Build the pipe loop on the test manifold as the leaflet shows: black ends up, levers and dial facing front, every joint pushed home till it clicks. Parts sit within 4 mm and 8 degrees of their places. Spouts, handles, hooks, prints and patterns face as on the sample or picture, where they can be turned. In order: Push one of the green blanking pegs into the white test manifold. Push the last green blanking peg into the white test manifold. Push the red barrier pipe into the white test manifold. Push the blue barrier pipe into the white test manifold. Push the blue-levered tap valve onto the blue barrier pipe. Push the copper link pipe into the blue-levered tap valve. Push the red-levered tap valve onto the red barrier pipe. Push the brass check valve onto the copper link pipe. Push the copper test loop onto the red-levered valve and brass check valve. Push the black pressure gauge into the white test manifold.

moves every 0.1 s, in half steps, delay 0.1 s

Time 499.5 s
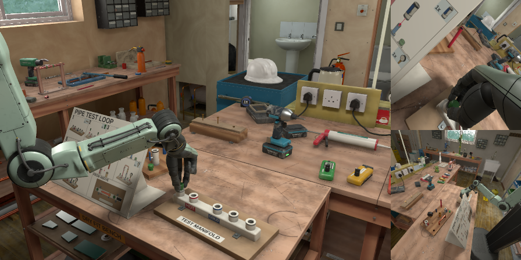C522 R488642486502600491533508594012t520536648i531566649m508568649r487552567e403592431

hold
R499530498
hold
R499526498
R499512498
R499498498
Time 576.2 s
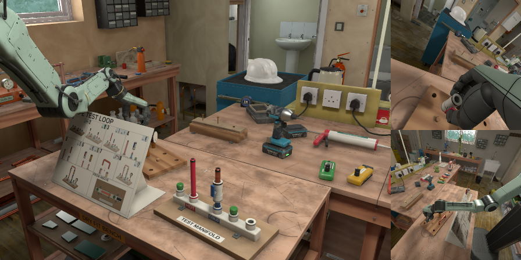C522 R439629591500600501582499558030t520532648i531582650m508580650r486551568e401574485

R540464422498496501500
R544462416500494500500
R545462413497494499500
R546464412497496499500
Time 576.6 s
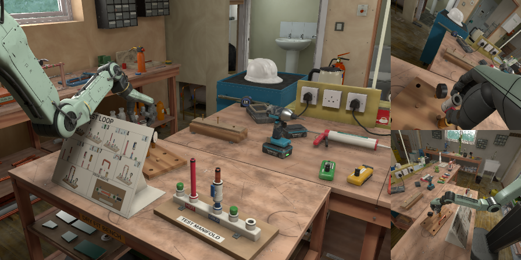C522 R448620573500600500579499561030t520532648i531582650m507580650r486552568e403582470

R546466412498496501500
R546466412498494501500
R545466413497494499500
R546466412497496499500
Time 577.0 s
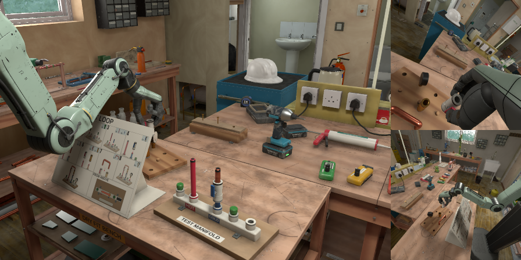C522 R457613556500600500577500564030t520532648i531582650m507580650r486552568e404586460

R546466412498496501500
R546466412498494501500t502527492m501487495
R546466412500494500500
R546466412500496500500
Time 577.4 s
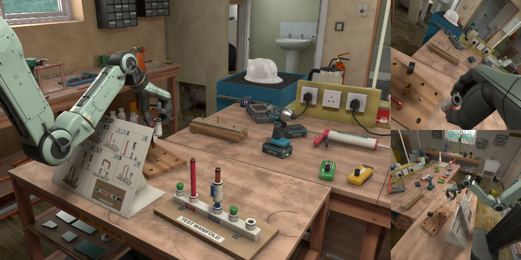C522 R468605534500600501574499567030t520532648i531582650m508580650r486552568e406590448

R546468410497496499500
R546468412497496499500
R546468412498496501500
R546468412498494501500
